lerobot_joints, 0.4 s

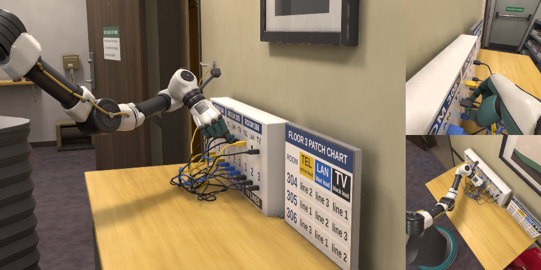R joints 41 15 58 -37 -101 134, 527 -515 170, 35 -41 -84, -76 -65 0, 8, tips 15 31 124, 16 62 125, 7 45 62, -10 43 56, -22 42 51. Torso joints 444. Base. Camera -887 -1275 496, 84 50 -19, 51 -86 -2
{"j1.pos": 40.8, "j2.pos": 14.9, "j3.pos": 57.7, "j4.pos": -37.0, "j5.pos": -100.6, "j6.pos": 134.1, "grip.pos": 8, "thumb_x.pos": 15.3, "thumb_y.pos": 31.3, "thumb_z.pos": 124.2, "index_x.pos": 15.7, "index_y.pos": 62.3, "index_z.pos": 125.0, "middle_x.pos": 6.9, "middle_y.pos": 45.5, "middle_z.pos": 62.4, "ring_x.pos": -9.8, "ring_y.pos": 43.0, "ring_z.pos": 56.2, "little_x.pos": -21.8, "little_y.pos": 41.7, "little_z.pos": 50.7, "t1.pos": 443.9, "forward.pos": 0.0, "left.pos": 0.0, "turn_left.pos": 0.0}

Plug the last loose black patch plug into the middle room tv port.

{"j1.pos": 38.7, "j2.pos": 14.4, "j3.pos": 61.0, "j4.pos": -37.5, "j5.pos": -101.9, "j6.pos": 134.3, "grip.pos": 9, "thumb_x.pos": 15.3, "thumb_y.pos": 29.5, "thumb_z.pos": 124.2, "index_x.pos": 15.7, "index_y.pos": 62.9, "index_z.pos": 125.0, "middle_x.pos": 6.4, "middle_y.pos": 42.9, "middle_z.pos": 69.1, "ring_x.pos": -9.8, "ring_y.pos": 40.6, "ring_z.pos": 62.2, "little_x.pos": -20.8, "little_y.pos": 39.7, "little_z.pos": 56.7, "t1.pos": 443.9, "forward.pos": -0.1, "left.pos": 0.1, "turn_left.pos": 0.0}
